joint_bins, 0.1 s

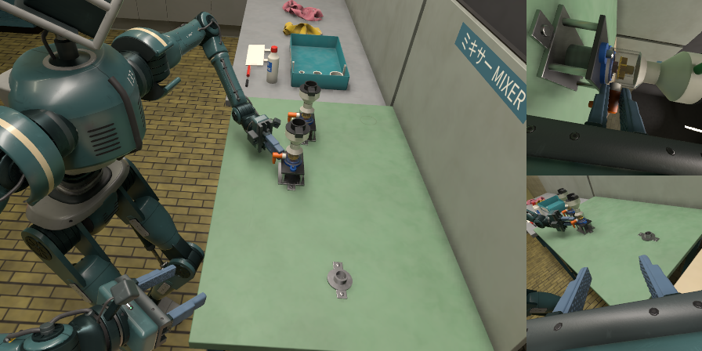R joints 1 73 4 110 -45 59 -63, 425 -266 215, 33 88 -34, 94 -35 -1, 66. L joints 97 94 -145 117 60 35 -92, 403 315 75, 81 -57 -11, 5 -13 99, 15. Torso joints 387. Base. Camera 648 -553 775, -24 71 -66, 93 36 5

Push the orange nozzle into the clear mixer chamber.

128 128 128 128 128 128 128 154 128 129 128 128 127 128 128 1 128 128 128 128
